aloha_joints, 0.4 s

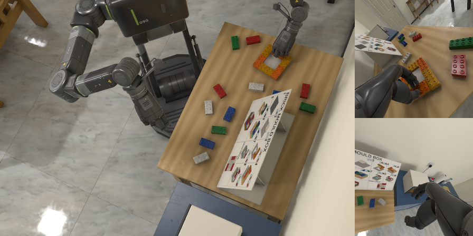R joints 95 28 -61 96 68 -96 46, 510 -81 447, 0 0 -100, 97 26 0, 54, tips 15 12 124, 23 81 125, 6 81 125, -10 40 66, -22 39 59. L joints 55 100 -103 98 -30 35 74, 223 488 49, -1 1 -100, -58 82 1, 9, tips 16 -34 124, 23 -59 125, 7 -58 125, -10 -40 66, -21 -39 60. Torso joints 353. Base. Camera 1061 42 1801, -36 -4 -93, 27 95 -15
[0.954, 1.751, -1.799, 1.713, -0.531, 0.618, 1.291, 0.10, 0.016, -0.034, 0.124, 0.023, -0.059, 0.125, 0.007, -0.058, 0.125, -0.010, -0.040, 0.066, -0.021, -0.039, 0.060, 1.662, 0.493, -1.072, 1.668, 1.188, -1.680, 0.800, 0.57, 0.015, 0.012, 0.124, 0.023, 0.081, 0.125, 0.006, 0.081, 0.125, -0.010, 0.040, 0.066, -0.022, 0.039, 0.059, 0.353, 0.000, 0.000, 0.000]

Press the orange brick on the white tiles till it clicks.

[0.940, 1.743, -1.792, 1.719, -0.557, 0.596, 1.313, 0.00, 0.015, -0.039, 0.124, 0.023, -0.056, 0.125, 0.006, -0.055, 0.125, -0.011, -0.040, 0.066, -0.021, -0.039, 0.058, 1.662, 0.492, -1.072, 1.668, 1.187, -1.680, 0.800, 0.56, 0.015, 0.012, 0.124, 0.024, 0.082, 0.125, 0.006, 0.081, 0.125, -0.010, 0.040, 0.066, -0.022, 0.040, 0.059, 0.353, 0.000, 0.000, 0.000]
